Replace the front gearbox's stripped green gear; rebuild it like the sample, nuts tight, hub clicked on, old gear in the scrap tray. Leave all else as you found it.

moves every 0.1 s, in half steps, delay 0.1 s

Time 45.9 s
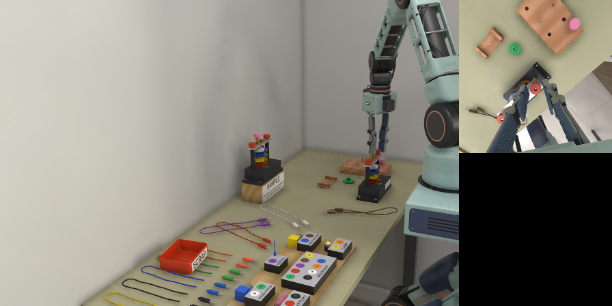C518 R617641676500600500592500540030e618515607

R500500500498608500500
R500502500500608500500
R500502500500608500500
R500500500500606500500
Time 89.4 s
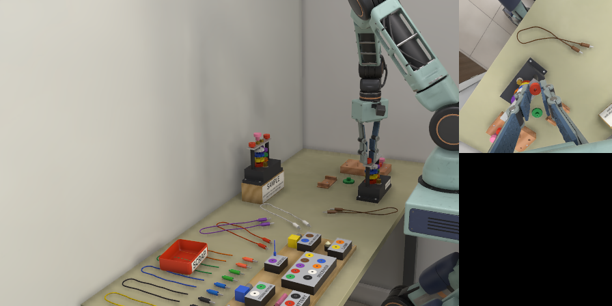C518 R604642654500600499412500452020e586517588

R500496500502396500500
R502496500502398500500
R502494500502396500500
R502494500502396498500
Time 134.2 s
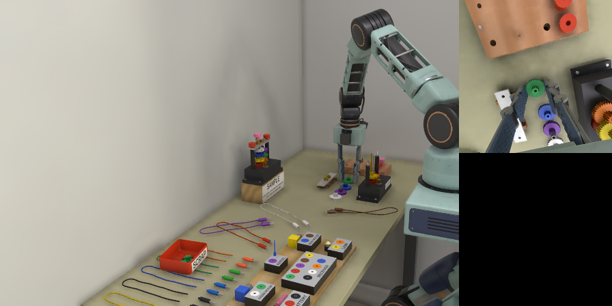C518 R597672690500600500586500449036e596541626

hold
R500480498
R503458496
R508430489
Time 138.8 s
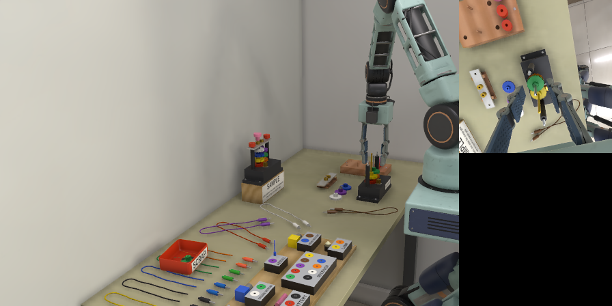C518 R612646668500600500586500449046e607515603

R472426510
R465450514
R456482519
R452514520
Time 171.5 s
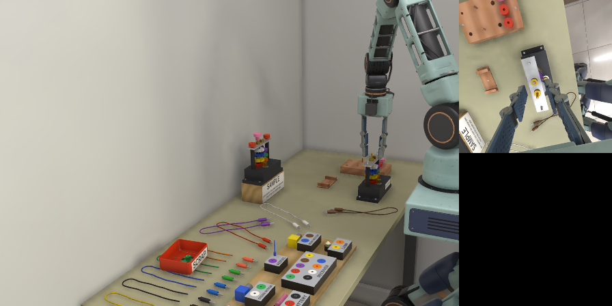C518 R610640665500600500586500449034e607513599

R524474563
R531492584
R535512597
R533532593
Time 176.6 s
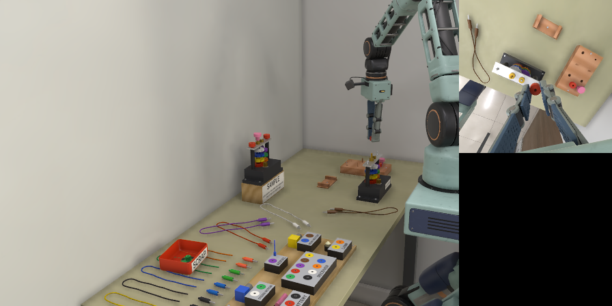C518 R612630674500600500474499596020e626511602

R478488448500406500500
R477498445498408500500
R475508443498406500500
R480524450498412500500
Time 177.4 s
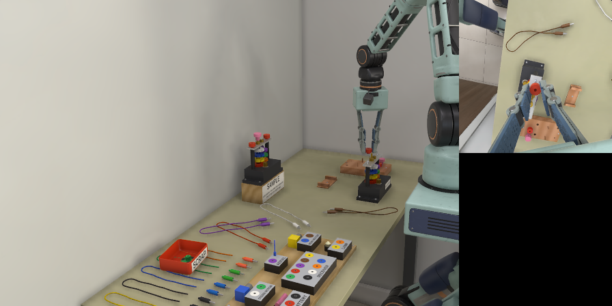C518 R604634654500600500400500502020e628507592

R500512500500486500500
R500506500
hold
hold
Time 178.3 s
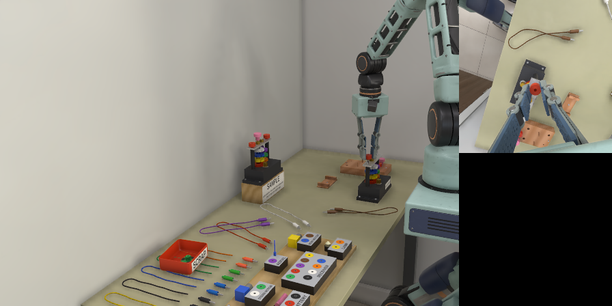C518 R603639654500600500401500489020e629508595

R502510500
R502510500
R500512500
R500510500
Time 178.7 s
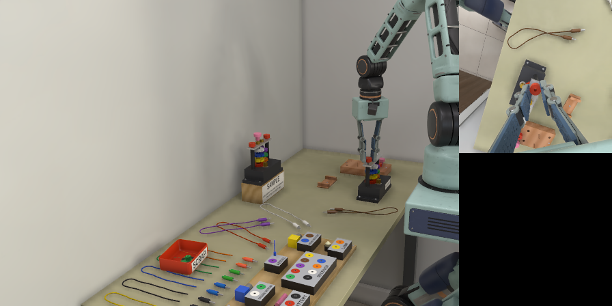C518 R604641654500600500401500489020e629509596

R500504500
R500500500
hold
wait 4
R500502500500544500500
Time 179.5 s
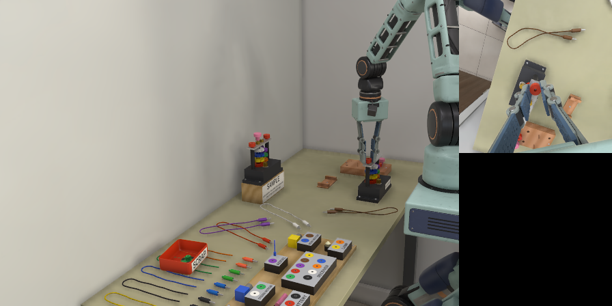C518 R603641654500600500401500489020e628509597

R500502500500590500500
R500502500500606500500
R500502500500608502500
R500502500500608502500
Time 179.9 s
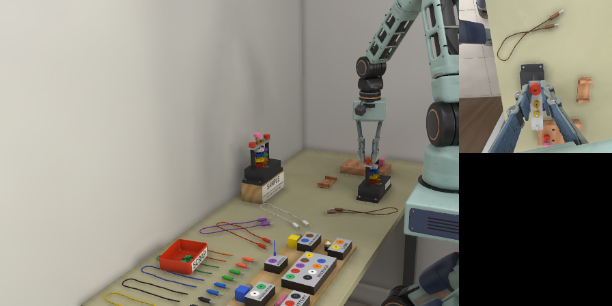C518 R604641654500600500409500541020e625509596

R500502500500608502500
R500502500500608500500
R500502500500606500500
R500502500502608500500
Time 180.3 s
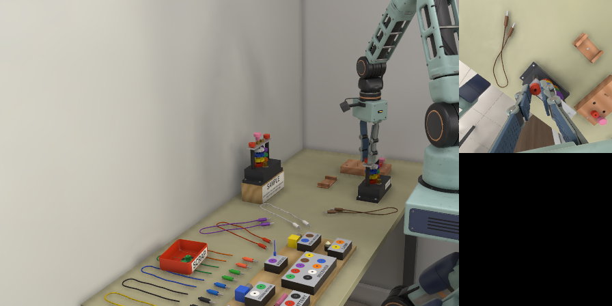C518 R604641654500600500466500594020e621508595

R500502500500608502500
R500502500500610502500
R500502500500608500500
R500502500500606500500
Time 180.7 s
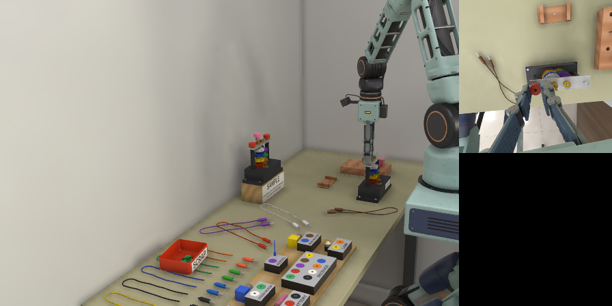C518 R604642654500600500546500589020e617508594

R500502500500606500500
R500502500500606502500
R500502500500610502500
R500502500500608500500
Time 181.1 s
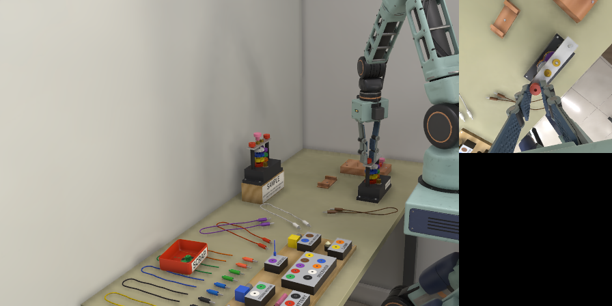C518 R604642654500600500596500528020e613508593

R500502500500606502500
R500502500500606502500
R500502500500608502500
R500502500500608502500
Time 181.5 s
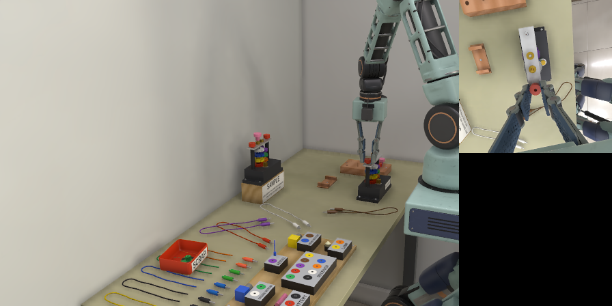C518 R604642654500600500586500450020e608509592

R500502500500606502500
R500502500500606500500
R500502500500608500500
R500502500500606502500
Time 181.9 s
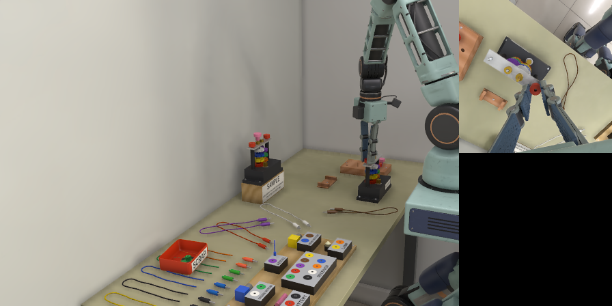C518 R604642654500600500522500402020e602510590

R500502500500608502500
R500502500500608500500
R500502500498606500500
R500502500498606500500
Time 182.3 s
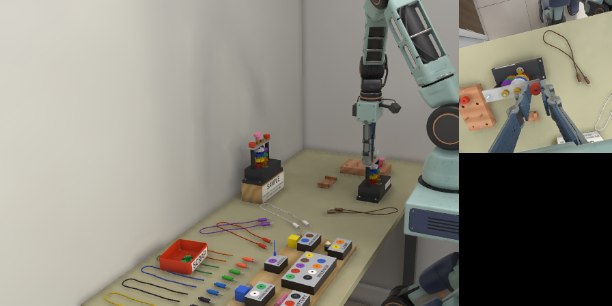C518 R604642654500600500444500417020e595512589

R500502500498606500500
R500502500500606502500
R500502500500596502510
R500502500498544500500
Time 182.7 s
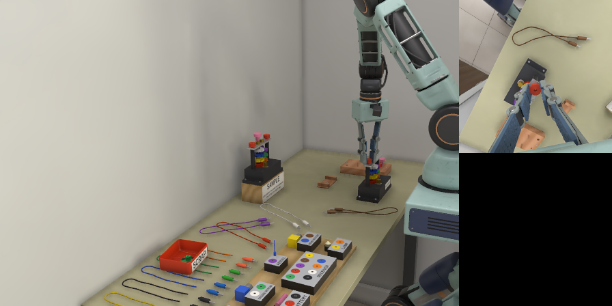C518 R604642654500600501401500483020e587516587

R500502500498484500500
R500500500500436500500
R502500500502408500500
R500500500500398500500
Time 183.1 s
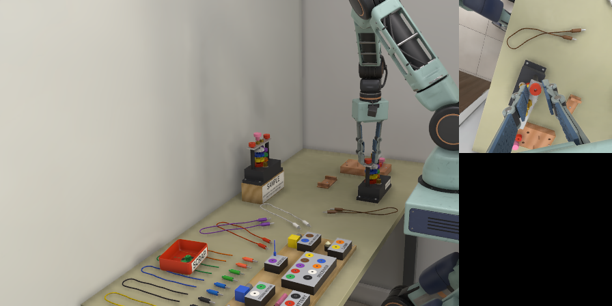C518 R604642654500600500402500481031e586516588

R500500500500394500500
R500498500500392500500
R500498500502392500500
R500500500502396500500
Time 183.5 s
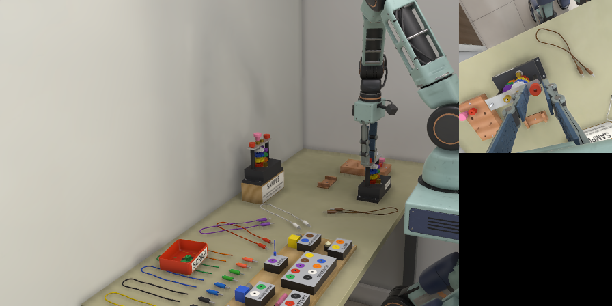C518 R604642654500600500445500416031e595513589

R500500500500396498500
R500500500500394498500
R500500500500394500500
R500500500500396500500
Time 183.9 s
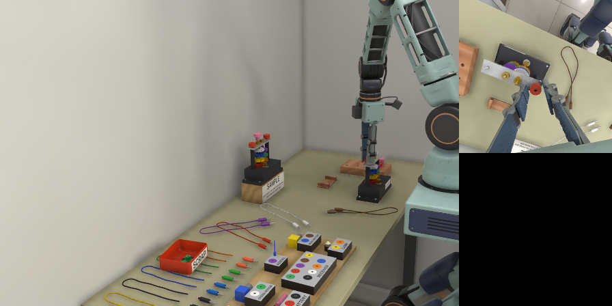C518 R604642654500600500522500403031e602510590

R500498502500396500500
R500500500500394500500
R500500500500396500500
R500500498500394498500
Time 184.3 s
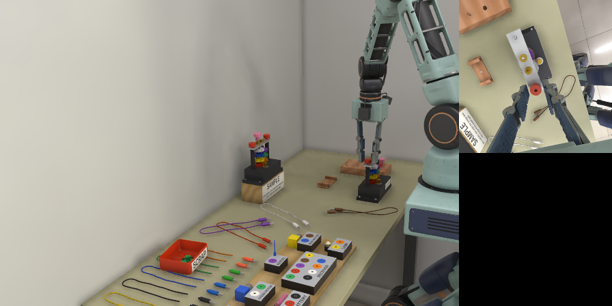C518 R604642654500600500585500448031e608509592

R500500500500394498500
R500500500500394500500
R500500500500394500500
R500500500500394500500
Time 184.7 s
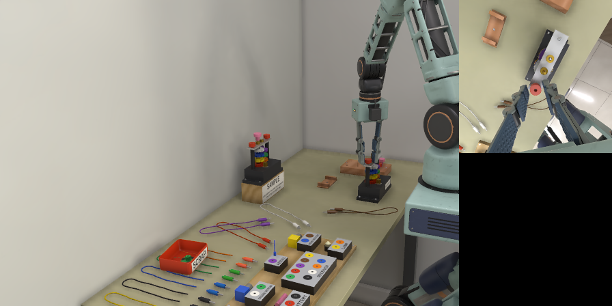C518 R604642654500600500597500525031e612509593

R500500500500396500500
R500500500500394500500
R500500500500392498500
R500500500500392498500
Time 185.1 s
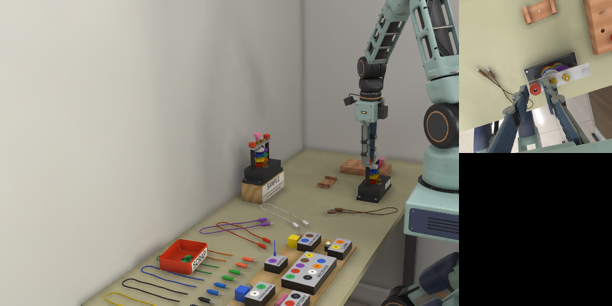C518 R604642654500600500550500587031e617508594

R500500500500392500500
R500500500500396500500
R500500500500396500500
R500500500500394500500
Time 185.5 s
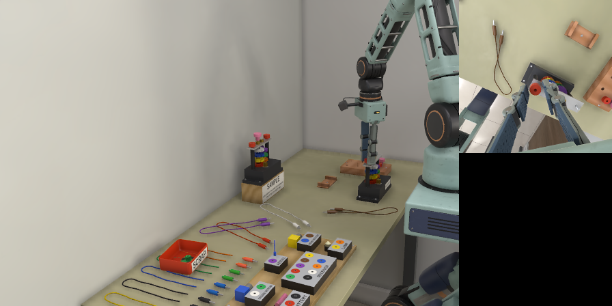C518 R604642654500600500471500596031e621508595

R500500500500396500500
R500500500500392500500
R500500500500392500495
R500500498500394500500
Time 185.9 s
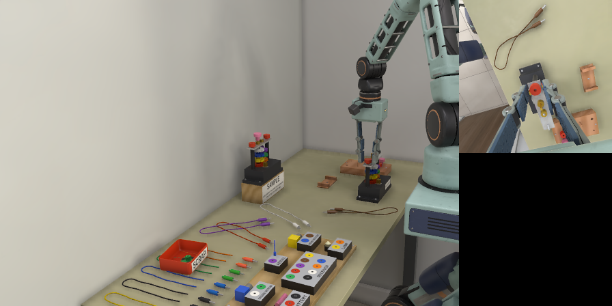C518 R603642654500600500411500546031e625509596

R500500498500404498500
R500500500500438500500
R500500500500476500500
hold
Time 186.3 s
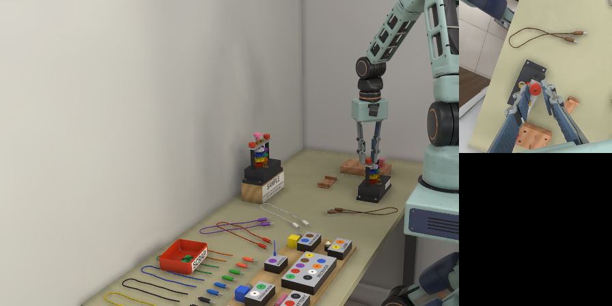C518 R603642654500600500402500481026e629509597

hold
R500500500500546500487
R500500500500588502500
R500500500502600502500
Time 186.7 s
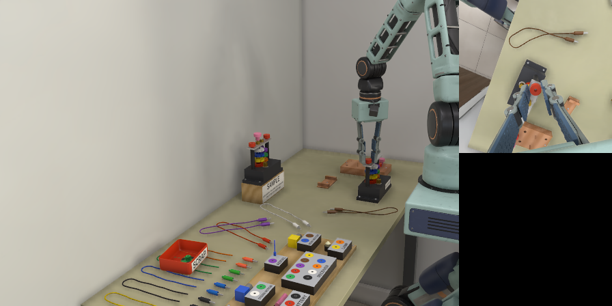C518 R604642654500600500400500493025e628509597

R500500500500604500500
R500500500500604500500
R500500500500604500500
R500500500500600500500
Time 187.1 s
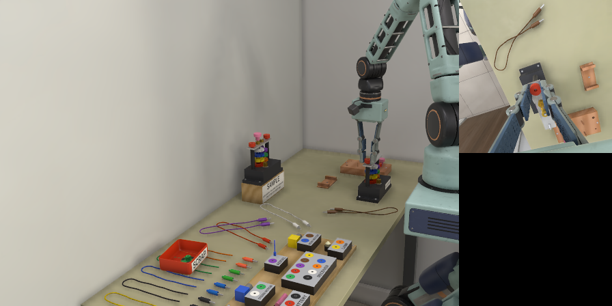C518 R603642654500600500424500565020e624508596

R500500500500604502490
R500500500500602502500
R500500500500602500500
R500500500500604500500
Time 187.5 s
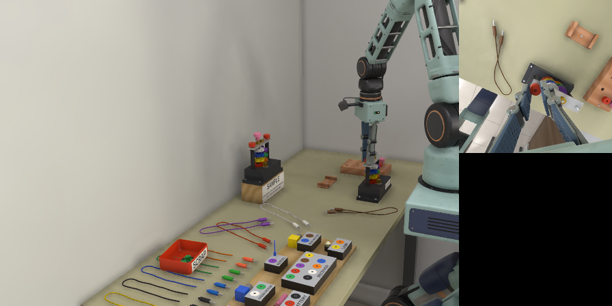C518 R604642654500600500490500600020e620508595

R500500500500604502500
R500500500500600502500
R500500500500604502500
R500500500498604502500
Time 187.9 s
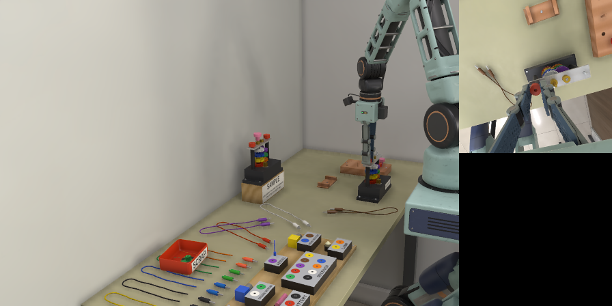C518 R604642654500600501563500578020e616508593

R500500500498602502500
R500500500500602502500
R500500498500600502500
R500500500500602502500
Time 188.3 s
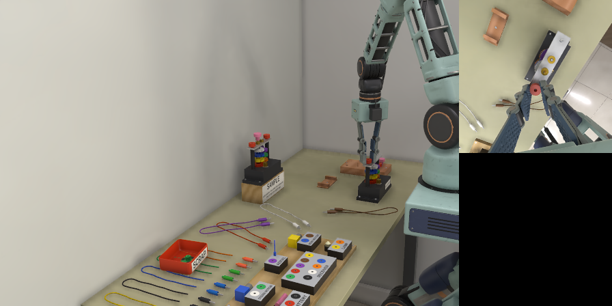C518 R604642654501600500599499510020e611509592

R500500500500602502500
R500500500500602502500
R500500500500602502500
R500500500502602502500
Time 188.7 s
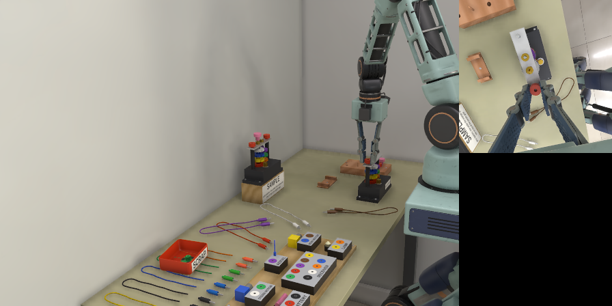C518 R604642654501600500578499438020e606510592

R500500500502600502500
R500500500500602502500
R498500500500604500500
R498500500500602500500
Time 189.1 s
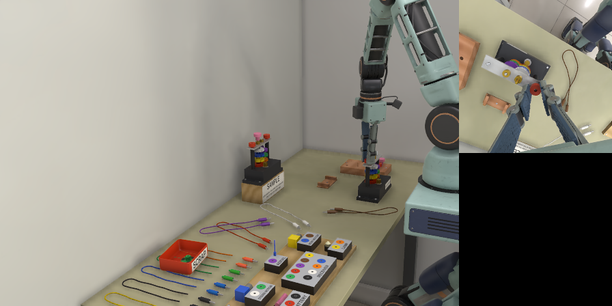C518 R604642654500600500512500401020e601511591

R498500500500602500500
R500500500500604500500
R500500500500602500500
R500500500500602500500
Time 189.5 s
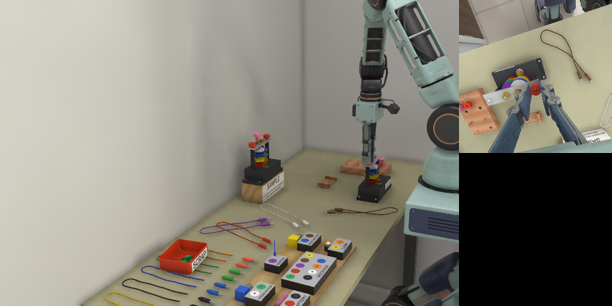C518 R604642654500600500438500421020e594513589

R500500500500602502500
R500500500498600502500
R500500500498590502510
R500500500500542500500e476514498
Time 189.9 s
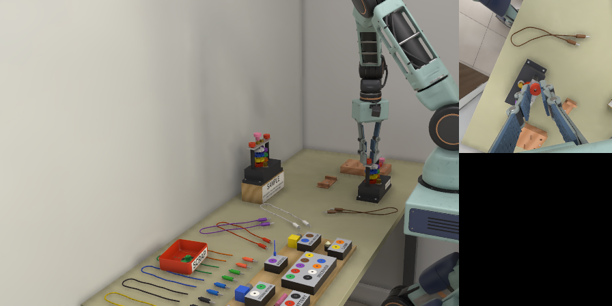C518 R604642654500600500401500486020e585517587

R500500500500482500500
R500500500500436500500
R500500500500406500500
R502500500500396500500
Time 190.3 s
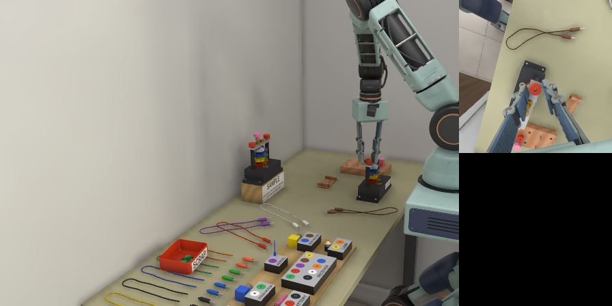C518 R604642654500600500401500484030e585517588

R500500500500394500500
R500500500502394500500
R500500500502394500500
R500500500500394498500
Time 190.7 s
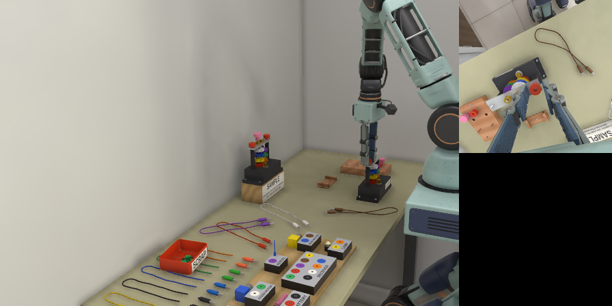C518 R604642654500600500443500418030e594513589

R500500500500394498500
R500500500500396500500
R500498500500394500500
R500498500500392500500
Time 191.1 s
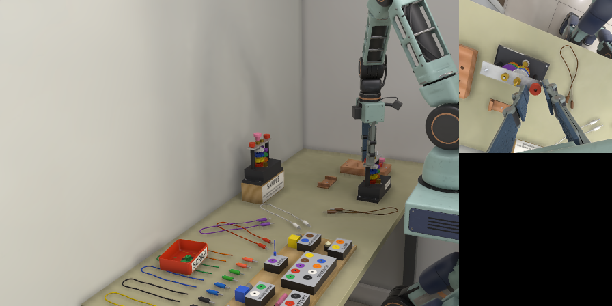C518 R604642654500600500519500402030e601511590

R500500500500394500500
R500500500500394500500
R500500500500396500500
R500500500500396500500
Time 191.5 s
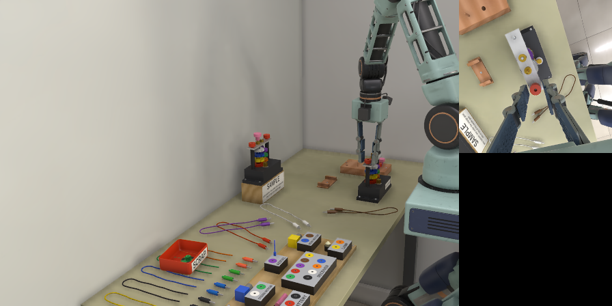C518 R604642654500600500585500447030e607509592

R500500500500394500500
R500500500500394498500
R500500500500396498500
R500500500500394500500
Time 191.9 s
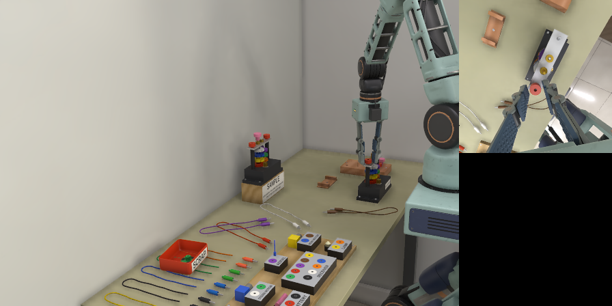C518 R604642654500600500597500524030e612509593

R500500500500394500500
R500500500500396500500
R500500500500396500500
R500500500500394500500
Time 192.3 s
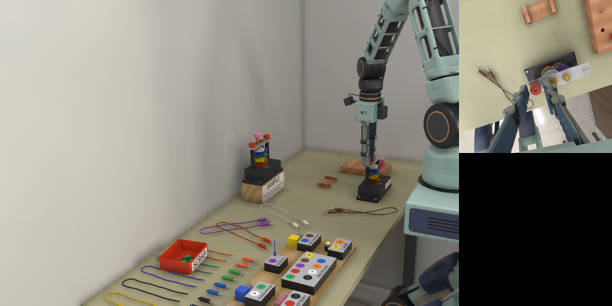C518 R604642654500600500550500586030e616508594

R500500500500394500500
R500500500502394498500
R500500500502394498500
R500500500500392500500
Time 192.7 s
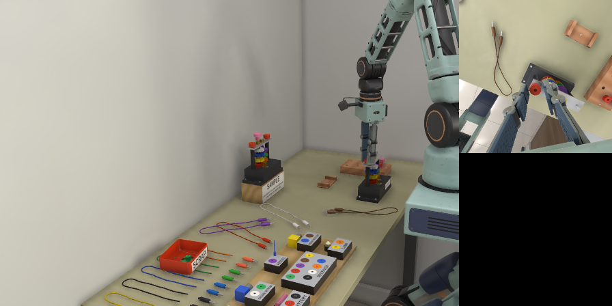C518 R604642654500600500473500596030e620508595

R500500500498394500500
R500500500500396498500
R500500500500392500495
R500502498500394500500
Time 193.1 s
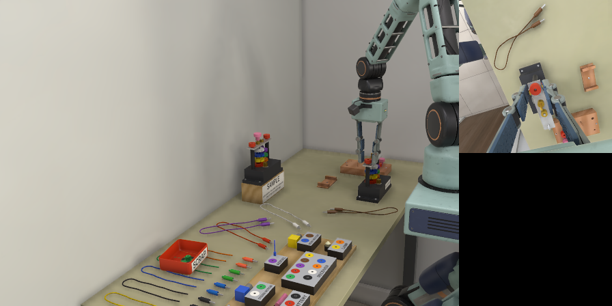C518 R603642654500600500412500547030e624508596

R500502500500402500500
R500500500500440500500
R500500500500480500500
R500500500
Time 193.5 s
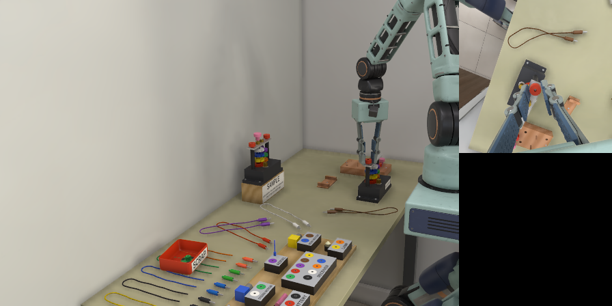C518 R604642654500600500401500483025e628509597

R500500500500500500500
hold
hold
R500500500500544500487
R500500500500588500500
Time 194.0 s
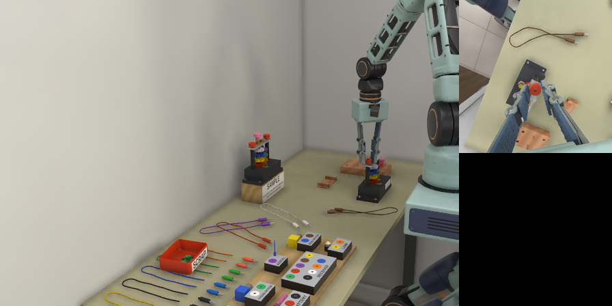C518 R603642654500600500402500481025e628509597

R500500500500600500500
R500500500500602500500
R500498500500602502500
R500498500500602502500
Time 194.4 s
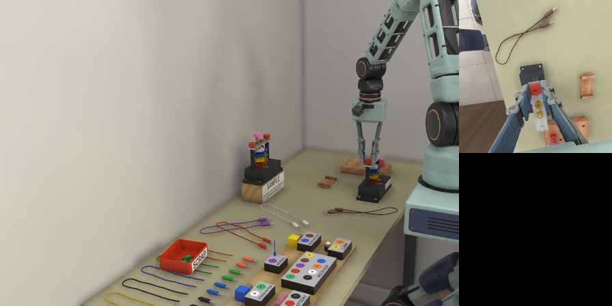C518 R603642654500600500413500550021e624509596

R500498500500604500500
R500498500502602500500
R500498500502602500500
R500498500500604500500
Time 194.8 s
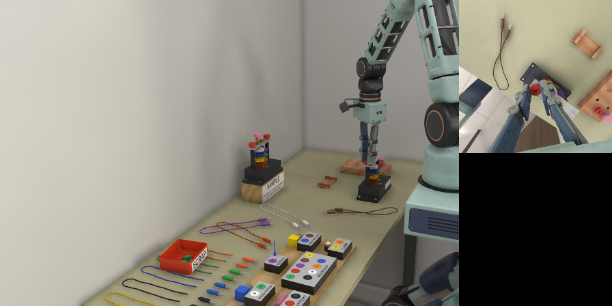C518 R603642654500600500473500596020e620508595

R500498500500600502500
R500498500500604502500
R500498500500604500500
R500498500500604500500
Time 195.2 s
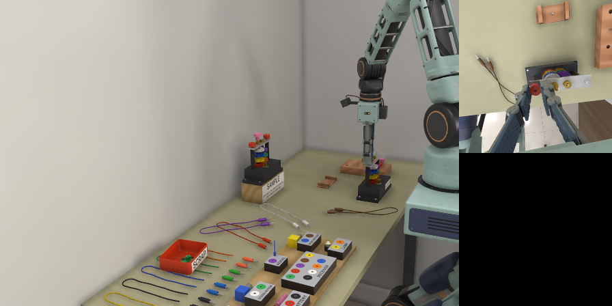C518 R604642654500600500548500587020e616508594

R500498500500600500500
R500498500500600502500
R500498500500604502500
R500498500500602502500
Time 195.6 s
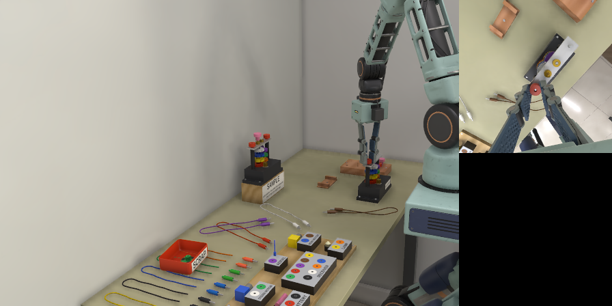C518 R604642654500600500596500527020e612509593

R500498500500602502500
R500498500500602502500
R500498500500604502500
R500498500500602502500
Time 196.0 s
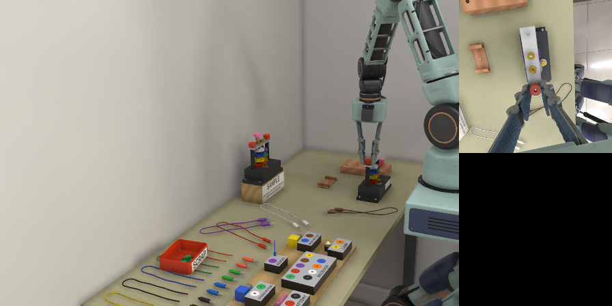C518 R604642654501600500588500452020e607509592

R500498500500600502500
R500498500500604502500
R498498500500604500500
R498498500500604500500
